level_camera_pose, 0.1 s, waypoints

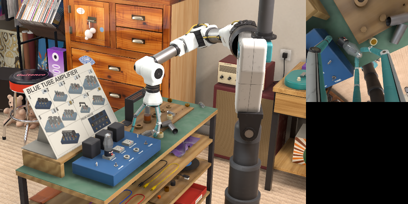R 4 946 2020, 0 100 0, 100 0 -1, 77, tips 0 -96 200, 17 9 199, -17 9 199. Base. Camera 992, 0 37 93, 100 -1 0
R501737755500600500600500499077t500500500i500500500m500500500 B500500500

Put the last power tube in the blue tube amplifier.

R497731755500600500600500498070i496499499m505499499
